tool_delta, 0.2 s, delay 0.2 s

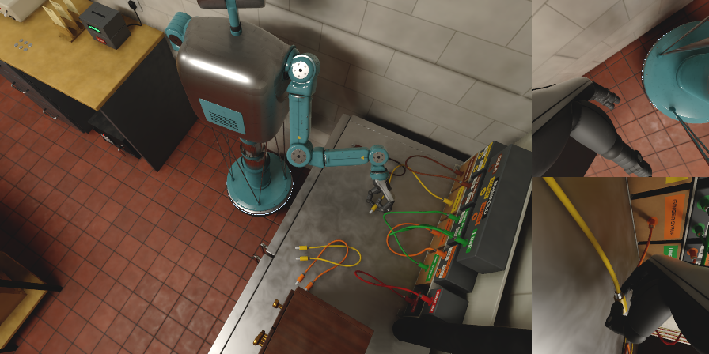R 362 1197 359, -41 78 -48, 75 -1 -66, 3, tips 18 33 106, 18 60 108, 6 44 66. L -311 1625 1008, -27 66 -70, -12 -75 -65, 96, tips 15 12 123, 21 -106 124, 4 -106 125. Base. Camera 2282, -4 92 39, 100 5 0

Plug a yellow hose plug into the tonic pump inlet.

R488500485500500500497t500505498i501494497m500501498 L500500500m500500500 B500500500
